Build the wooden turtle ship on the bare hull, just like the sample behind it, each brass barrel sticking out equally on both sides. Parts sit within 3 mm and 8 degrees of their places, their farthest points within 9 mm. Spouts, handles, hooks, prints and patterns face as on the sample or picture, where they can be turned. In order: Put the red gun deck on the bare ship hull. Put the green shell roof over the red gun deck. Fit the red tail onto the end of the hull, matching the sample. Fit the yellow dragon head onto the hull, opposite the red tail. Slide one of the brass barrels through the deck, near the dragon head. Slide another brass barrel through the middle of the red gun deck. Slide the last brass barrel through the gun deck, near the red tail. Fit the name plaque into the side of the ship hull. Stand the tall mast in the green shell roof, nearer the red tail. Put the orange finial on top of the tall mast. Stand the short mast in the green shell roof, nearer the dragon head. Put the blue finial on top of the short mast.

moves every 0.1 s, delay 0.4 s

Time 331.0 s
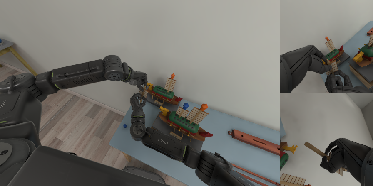C552 R503625343558507581422478558000t517529590i518546591m505538553r491536547l482535542e562619259 L504608341525596486436505423000t513470605i513453605m505463562r492467555l482467550e405574308 E515552

Lm500500497r500500498l500500498
Rt500505498i499495497
Rt500501500i500499500 Lm500500498r500500498l500499498
Rt500499500i500501500
Rt501498500i501502500 Lm500500498r499499498l500499498
Rt500497500i500502500
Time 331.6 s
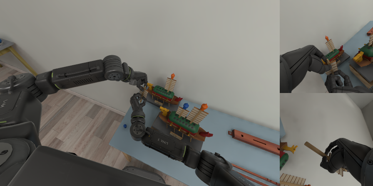C552 R503625343558507581422478558000t517529590i518546591m505538553r491536547l482535542e562619259 L504608341525596486436505423000t513469604i514453606m505463557r492467551l482467546e405574308 E515552

Rt500497500i500503500
Rt499494500i499508500m500499503r500500502l500499503 Lm500499499r500499499l500499499
Rt499497500m500499506r500499503
Rt498499500i498505500m500499506r500498506l501498505
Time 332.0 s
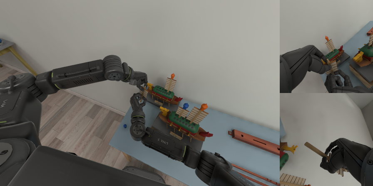C552 R503625343558507581422478558002t516528591i517547592m505538553r491536547l482535542e562619259 L504608341525596486436505423000t513469604i514453606m505463555r492466549l482466544e405574308 E515552

Rm500500505l500499502
Rt499500500m500500504r500500503l500500501
Rr500500502l500500501
R499499496
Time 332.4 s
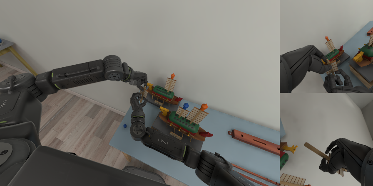C552 R503625343558507581422478558010t516523591i517554592m505537556r491535549l481534545e562619259 L504608341525596486436505423000t513469604i514453606m505462553r492465547l482465543e405574308 E515552

R496498491r500500502
R490498484l501500501 L503499502
R485497477l501500501 L507499507500499499500
R483497474l501500501 L514499516499498498500
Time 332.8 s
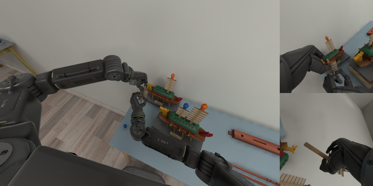C552 R503625343558507581422478558010t515523591i515556592m505536562r491534553l481533547e562619259 L504608341525596486436505423000t513469604i514453606m505462553r492465547l482465543e405574308 E515552

R484497476l500500501 L522499527498497497500
R489498483l500500501 L529499536498496496500
L533499542498495495500
L535499544498494495500
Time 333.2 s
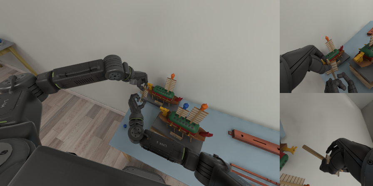C552 R500625339558507581422478558010t515523591i515556592m505536562r491534555l482533549e560620257 L504608342525596485437505423000t513469604i514453606m505462553r492465547l482465543e406574309 E515552

L536498545498494495500
L537498546499494495500
L537498546499494495500
L533502541499494495500e546499512
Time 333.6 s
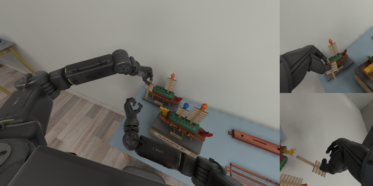C552 R496624334558507581422478558010t515523591i515556592m505536562r491534555l482533550e558622255 L511608351529594484439505421000t513469604i514453606m505462553r492465547l482465543e415576314 E515552

L527507534499495496500r500499499
L518513523500496497500
L510517512
L504515504
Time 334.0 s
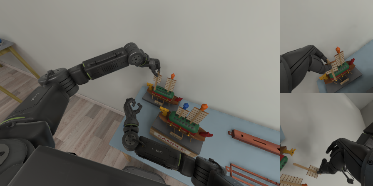C552 R495624333558507581422478558010t515523591i515556592m505536562r491534555l482533550e557622255 L524608368536592483445506417000t513469604i514453606m505462553r492465547l482465543e430577319 E515552

hold
L501504499
L500501499500500500500
hold
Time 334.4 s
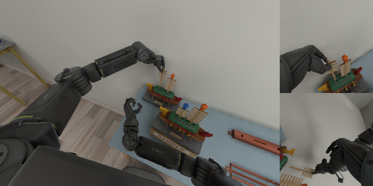C552 R495624333558507581422478558010t515523591i515556592m505536562r491534555l482533550e557622254 L531611377540590484449507414000t513469604i514453606m505462553r492464547l482465543e440578321 E515552

hold
hold
hold
L501499498
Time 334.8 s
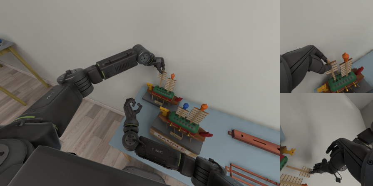C552 R495624333558507581422478558010t515523591i515556592m505536562r491534555l482533550e557622254 L532614378540590484449507414000t513469604i514453606m505462553r492464547l482465543e441579321 E515552

L501500498
L502501497500499500500
L502502497500498500500
L503503497500497500500
L503504497500497500500
L502505497
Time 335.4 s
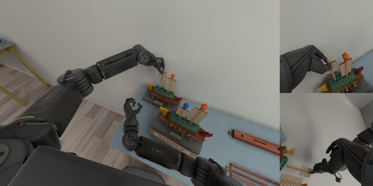C552 R495624333558507581422478558010t515523591i515556592m505536562r491534555l482533550e557622254 L532614378540590484449507414000t513469604i514453606m505462553r492464547l482465543e441579321 E515552

L502506498
L501507498500499500500
L501507498
L500506498
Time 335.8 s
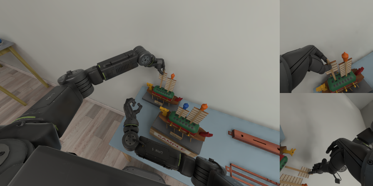C552 R495624333558507581422478558010t515523591i515556592m505536562r491534555l482533550e557622255 L532615377541590485452507413000t513469604i514453606m505462553r492464547l482465543e441580320 E515552

L500505499
hold
hold
hold
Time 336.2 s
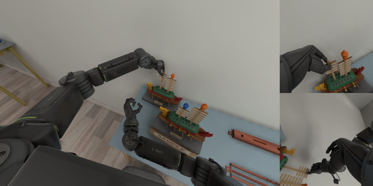C552 R495624333558507581422478558010t515523591i515556592m505536562r491534555l482533550e557622254 L533618377541590485453507412000t513469604i514453606m505462553r492464547l482465543e442581320 E515552

L501499498
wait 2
L500504498
L500510498
L500515499
L501518499
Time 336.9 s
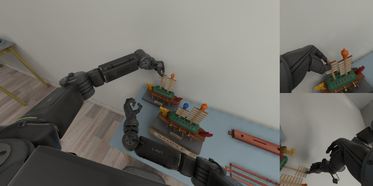C552 R495624333558507581422478558010t515523591i515556592m505536562r491534555l482533550e557622254 L533619377541590485453507412000t513469604i514453606m505462553r492464547l482465543e442582320 E515552

L501518499
L500518498
L500514498
L500511498
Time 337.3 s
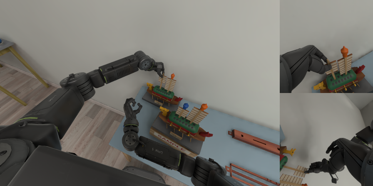C552 R495624333558507581422478558010t515523591i515556592m505536562r491534555l482533550e557622255 L533622377541590485453507412000t513469604i514453606m505462553r492464547l482465543e442583319 E515552

L500509499
L500508499
L501507499
L500507498
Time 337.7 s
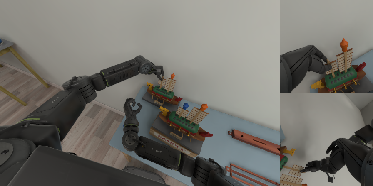C552 R495624333558507581422478558010t515523591i515556592m505536562r491534555l482533550e557622254 L533628377541590485453507412000t513469604i514453606m505462553r492464547l482465543e443585318 E515552

hold
hold
hold
hold
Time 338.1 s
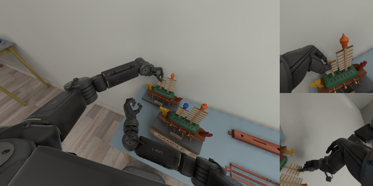C552 R495624333558507581422478558010t515523591i515556592m505536562r491534555l482533550e557622255 L533630377541590485453507412000t513469604i514453606m505462553r492464547l482465543e444586318 E515552

hold
L501503498t501489496i502512495r500500501
Lt502479491i504522489m500500501l500501501
L501505499t504469483i506532480
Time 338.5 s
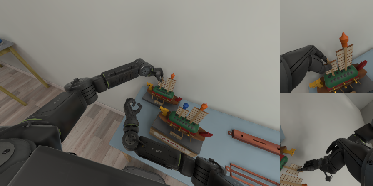C552 R495624333558507581422478558010t515523591i515556592m505536562r491534555l482533550e557622255 L533631378541590486453507412000t514469604i514453606m505462553r492464547l482465543e444587318 E515552

L500507499t504468482
L500508498m500500499l500499500
L500509498
L501509498r500499499
L501509498
hold
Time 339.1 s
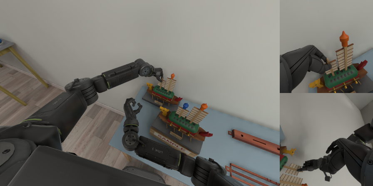C552 R495624333558507581422478558010t515523591i515556592m505536562r491534555l482533550e557622255 L533632378541590486453508412000t514468604i514454605m505462554r492464548l482466544e444587318 E515552

hold
hold
L500506499
L500508499t503470483i507532479
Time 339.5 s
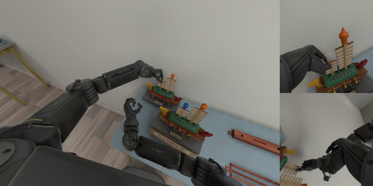C552 R495624333558507581422478558010t515523591i515556592m505536562r491534555l482533550e557622255 L533634378541590486453508412000t514468604i514454605m505462553r492464547l481465543e445588317 E515552

hold
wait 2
L500505498t502472485i506530481l500500499e500498501
L499502498t502476488i506527485
L499500498t501478490i505525487
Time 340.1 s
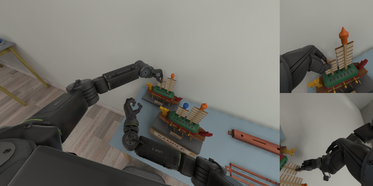C552 R496624334558507581422478558010t515523591i515556592m505536562r491534555l482533550e557622255 L533634378542590486453508412000t514467603i514454605m505462553r492463547l481465543e445588318 E515552

L499499498t501480491i504523488
Lt501481492i504522489
Lt501482492i504521490
Lt501483493i503520491
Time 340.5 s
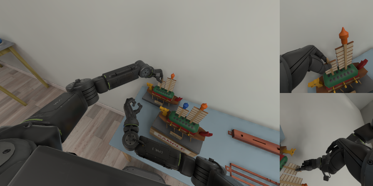C552 R496624334558507581422478558010t515523591i515556592m505536562r491534555l482533550e557622255 L533634378542590486453508412000t514468603i514454605m505462553r492464547l481465543e445587318 E515552

Li503519491
hold
hold
R503501493500498501500 Lt500491497i501510496
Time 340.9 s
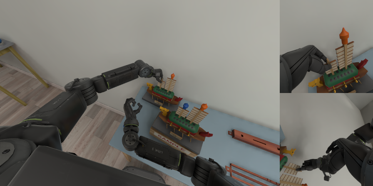C552 R495624333558507581422478558010t515523591i515556592m505536562r491534555l482533550e557622255 L532633377541590485453507412000t513468604i514453605m505462553r492463547l481465542e444587318 E515552

R506503485501495502500 Lt500499500i500499500
R511505473501491505500 Lt500501500
R516508463501487507500 L501499498t500501500i500499500
R521510452501483509500 L500495498t500502500i500499500
R524513445502480510500 L498489499t500503500i500498500
R525514441502479511500 L496481500t500507500i499492500m500501503r500501503l501501503
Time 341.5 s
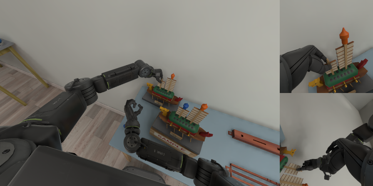C552 R496625332556508582421477556010t515523591i515556592m505536562r491534555l482533550e559622254 L532633377541590485453507412000t513469604i513453605m505462553r492463547l481465542e444587317 E515552

R525514440502479511500 L493474501t500506500l500501502
R523513444502480510500 L492470501i499495499m500501506r500502506l500501503
R521512450502482509500e544477482 L492469502m500500504r500500503l501502503
R516509462501486507500e533481489 L493474501r499499503l501502503
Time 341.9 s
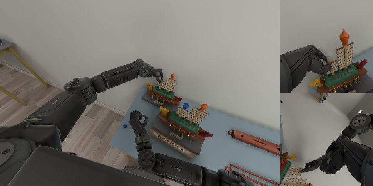C552 R502628316537512592414467539010t515523591i515556592m505536562r491534555l482533550e574622245 L532632377541590485453507412004t513472604i514450606m505462553r492464547l481465542e443587317 E515552

R512507473501490505500 L495480501m500500502r500500502l501501503
R507504484501494503500 L497488500r500500502
Lm500500502
Lm500500502r500501501l500500501
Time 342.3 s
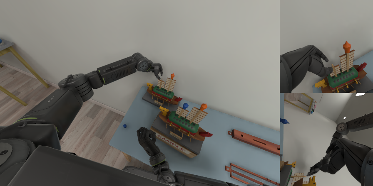C552 R508632300517513598412458521010t515523591i515556592m505536562r491534555l482533550e592616236 L530624378541590485453507412011t513477604i513444605m505463558r492465552l482466546e440583319 E515552

Ll500500501
hold
Lm500500501r500501501
hold
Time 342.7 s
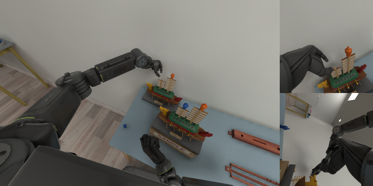C552 R511634293508513599412454513010t515523591i515556592m505536562r491534555l482533550e598612234 L528618379541590485453507412011t513477604i513443605m506464561r492465554l482467549e439581320 E515552

hold
R498500500 L498499499
hold
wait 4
Lt499504501i500496502m499500504
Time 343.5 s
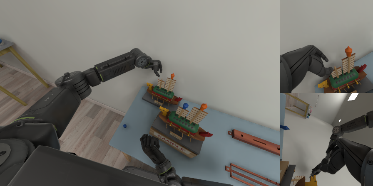C552 R511634293507512599412454512010t515523591i515556592m505536562r491534555l482533550e597612234 L528618379541590485453507412011t513477604i513443605m506464562r492467556l482467550e438581320 E515552

Lt499513502i500487502m499497517
Lt500524501i502476501m498480535
Lt500527498i505475498m498453537
Lt501521497i505481497m500452524
Li505491497m502469506
Lm502486500
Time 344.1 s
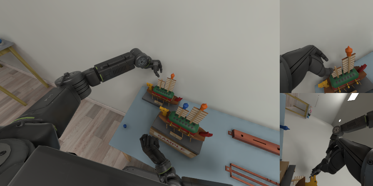C552 R510634294508512599412454512010t515523591i515556592m505536562r491534555l482533550e597612234 L528618379541590485453507412019t512482605i513438607m505464568r492467556l482467550e438581320 E515552

Li502498499
L499500498t500498501i501502500m500504500
L495502494500499501500t500492501i501507500m500511500
L490506488t500489501i500509500m500511500
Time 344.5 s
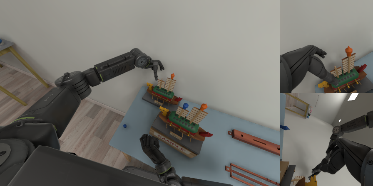C552 R510634294508512599412454512010t515523591i515556592m505536562r491534555l482533550e597612234 L528618379541590485453507412081t513510604i518413605m504416606r492467556l482467550e438581320 E515552

L481512479500498502500t500488501i500507499m500512500
L473518470500497503500i500508499m500512499
L465523462500496504500i500510500m500512500e459510483
L460527457500496504500t499497498i500511500m500505500e455510479
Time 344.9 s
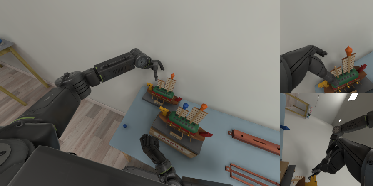C552 R510634294508512599412454512010t515523591i515556592m505536562r491534555l482533550e597612234 L528618379541590485453507412081t513510604i520416606m505415605r492467556l482467550e438581320 E515552

L457529454500496504500t499492499i500505500m500505500e454510476
L457530453500495505500t500490500i500505500m500504500e456510473
L457530453500495505500t500499500i500502500m500502500
L457530453500495505500t500495499i500506499m500505499r500500499
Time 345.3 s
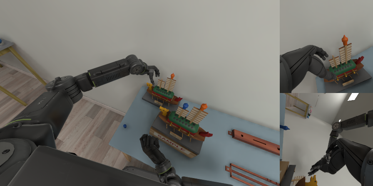C552 R510634294507512599412454512010t515523591i515556592m505536562r491534555l482533550e597612234 L520624370538591487456506410053t513496605i520429605m505432605r492467556l482467550e428584316 E515552

L457530453499496505500t500496500i500501500m500501500r500499500
L457530452499496505500t500495500
L457530453499495505500t500496500i500501500m500501500
L457530453500495505500t500499500i500499500m500499500
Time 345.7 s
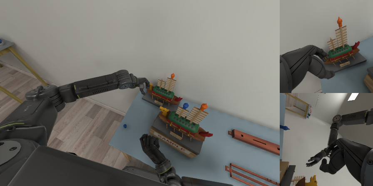C552 R511634294507512599412454512010t515523591i515556592m505536562r491534555l482533550e598612234 L506634356535593490461504408039t513488605i520437606m505437605r492467556l482467550e413588307 E515552

L457530453500495505500
L458530454500496505500r500501500e472492470
L463531459500496505500
L471531466500497504500
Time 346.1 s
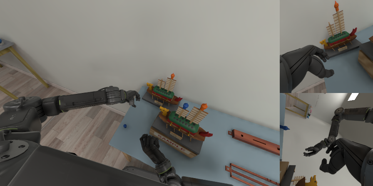C552 R511634294507512599412454512010t515523591i515556592m505536562r491534555l482533550e598612234 L492644341530595491466502406033t513484604i520439605m505439605r492466556l482467550e401589296 E515552

L483529477
L493524487
L499516495
hold
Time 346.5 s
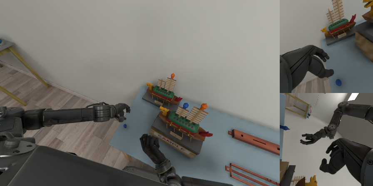C552 R511634294507512599412454512010t515523591i515556592m505536562r491534555l482533550e598612234 L478654327525596493471501404034t513484604i520438605m505438605r492466556l482467550e391588286 E515552

hold
hold
hold
hold
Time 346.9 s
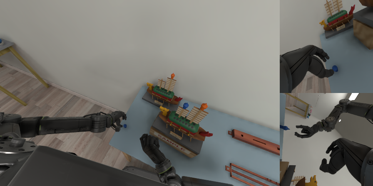C552 R511634294508512599412454512010t515523591i515556592m505536562r491534555l482533550e598612234 L474662321524597493472500404034t513484604i520438605m505438605r492467556l482467550e390589282 E515552

hold
L501499499
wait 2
L502506499
L503513499
L504519498
L504521498
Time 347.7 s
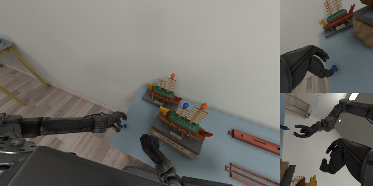C552 R511634294508512599412454512010t515523591i515556592m505536562r491534555l482533550e598612234 L474663321523597493472500404034t513484604i520438605m505438605r492467556l482467550e391590282 E515552

L504520498
L503516498
L502510498
hold
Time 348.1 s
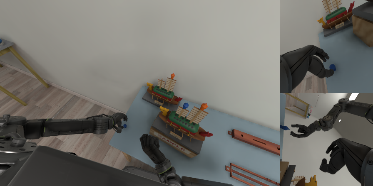C552 R511634294508512599412454512010t515523591i515556592m505536562r491534555l482533550e598612234 L475666321523597493472500404034t513484604i520438605m505438605r492467556l482467550e392592282 E515552

hold
hold
L500501499t500497500i500503500m500502500
Lt500495500i500505500m500505500
